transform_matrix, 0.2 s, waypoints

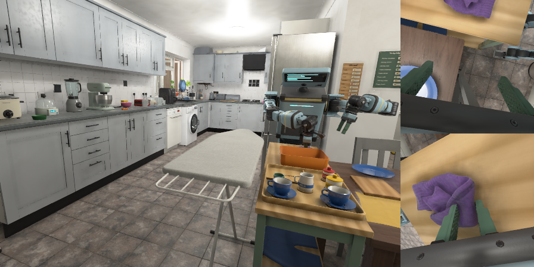R 523 23 831, -39 4 -92, 92 -7 -39, 28. L 440 232 963, 1 -29 -96, -100 0 -1, 110. Base. Camera 2060 -177 1207, -92 -34 -20, -35 94 3
right matrix: 0.081 0.918 -0.389 0.523 0.997 -0.072 0.037 0.023 0.006 -0.391 -0.920 0.831; gripper: 0.028
left matrix: -0.002 -1.000 0.014 0.440 -0.957 -0.003 -0.290 0.232 0.290 -0.014 -0.957 0.963; gripper: 0.110
base: 0.000 0.000 0.000

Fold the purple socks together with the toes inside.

right matrix: 0.081 0.939 -0.335 0.529 0.997 -0.075 0.030 0.023 0.003 -0.336 -0.942 0.834
left matrix: -0.002 -1.000 0.014 0.441 -0.957 -0.003 -0.290 0.232 0.290 -0.014 -0.957 0.963
